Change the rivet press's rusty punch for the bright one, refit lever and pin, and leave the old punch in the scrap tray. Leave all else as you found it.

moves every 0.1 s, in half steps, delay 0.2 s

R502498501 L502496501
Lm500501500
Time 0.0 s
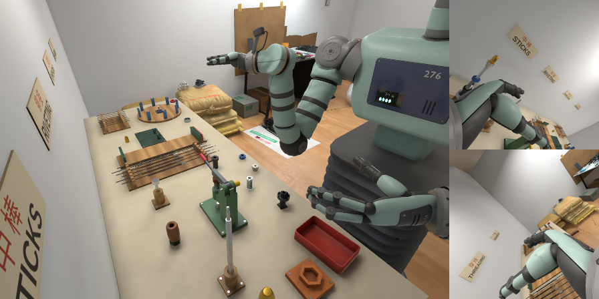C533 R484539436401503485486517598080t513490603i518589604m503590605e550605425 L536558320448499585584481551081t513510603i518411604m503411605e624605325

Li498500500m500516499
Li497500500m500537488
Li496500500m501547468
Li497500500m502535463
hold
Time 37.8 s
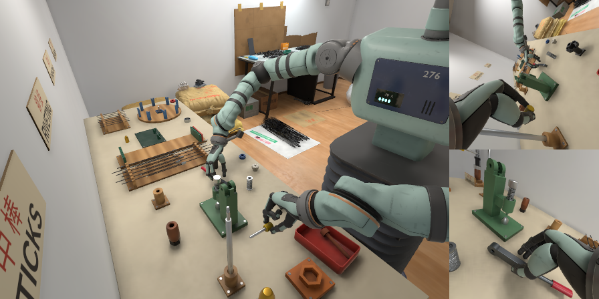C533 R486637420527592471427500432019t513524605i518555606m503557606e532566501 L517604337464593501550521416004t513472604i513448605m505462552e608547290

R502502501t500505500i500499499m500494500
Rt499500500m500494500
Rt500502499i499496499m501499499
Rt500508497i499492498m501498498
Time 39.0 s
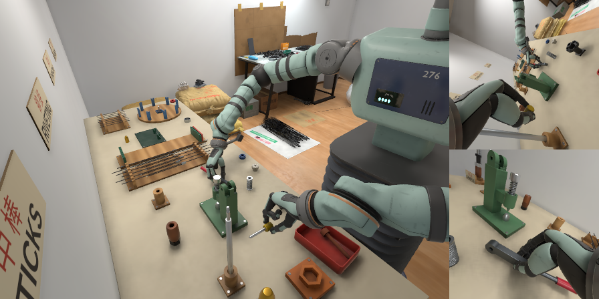C533 R486638420528592471428500431007t512528604i518548606m503549605e532567500 L516604337464593501550521416004t513472604i513448605m505462552e608548290

R504416489498502506500
R505404474497506509500
R507404458494508517500
R510408442490510522500
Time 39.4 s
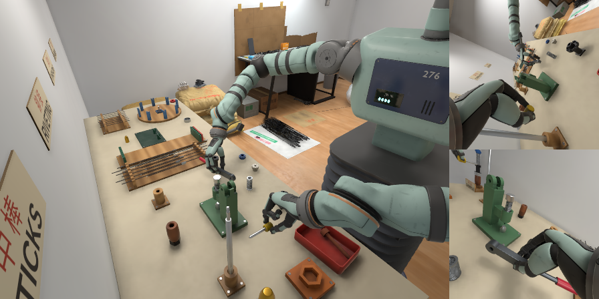C533 R486625418525592470427498432007t512528604i517548606m503549605e530557503 L516604337464593501550521416004t513472604i513448605m505462552e608547290

R512422432489512524500
R511434429488512528500e502572484
R509438429487514529500
R508440431488514528500
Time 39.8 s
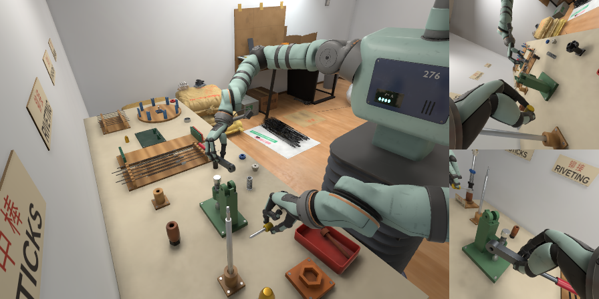C533 R487606406509593464424483438007t512528604i517548605m503549605e529552503 L517604337464593502550521416004t513472604i513448605m505462552e608547290

R508450437489512526500
R506464447490510522500
R506490466493506514500
R506514483t503514495
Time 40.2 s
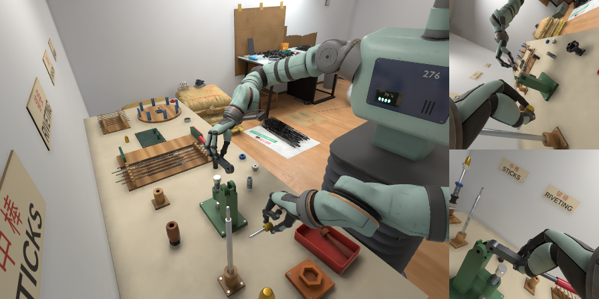C533 R487594391485589456424462448007t512528604i517548605m503549605e529570495 L516604337464593501550521416004t513472604i513448605m505462552e608547291

R506512496499502502500
hold
hold
hold
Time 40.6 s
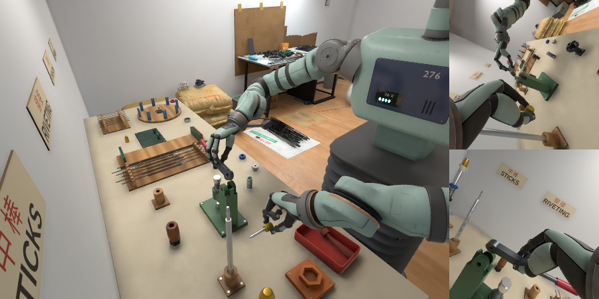C533 R487595386478586454425455452007t513528604i517548605m503549605e530579490 L517604337464593501550521416004t513472604i513448605m505462552e608547291

R501504498497502501500
R499510496496504501500
R501512496
R503510499
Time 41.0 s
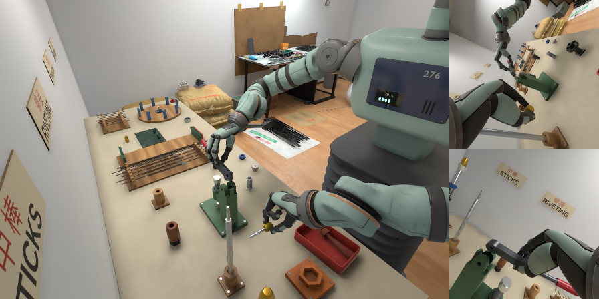C533 R487596386477586453425454453007t513528604i517548605m503549605e531580490 L517604337464593501550521416004t513472604i513448605m505462552e608547291

R509508503501502498500
R512506507505502493500
R508502503511502481500
R499498497519502471500
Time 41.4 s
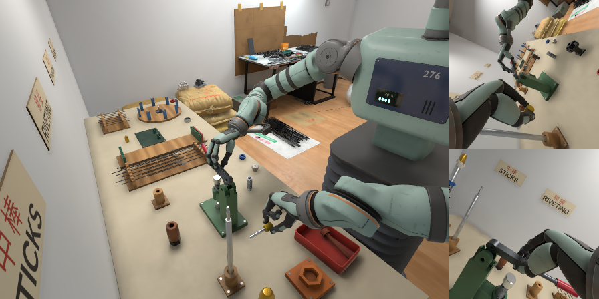C533 R487599386477585453423455454007t513528604i517548605m503549605e532583489 L516604337464593502550521416004t513472604i513448605m505462552e608547291

R492496493522502470500
R490498492522502470500
R489504494522502474500
R491508495518502479500
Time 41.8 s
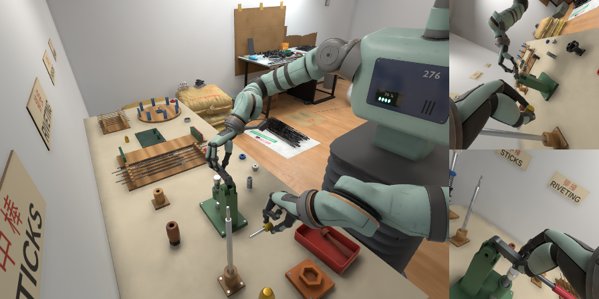C533 R487601386494593464416476451007t514528604i517548606m503548605e525576485 L516604337464593501550521416004t513472604i513448605m505462552e608547291

R497510497513502488500
R501514498511502493500
R503508499
R505500498502500501500
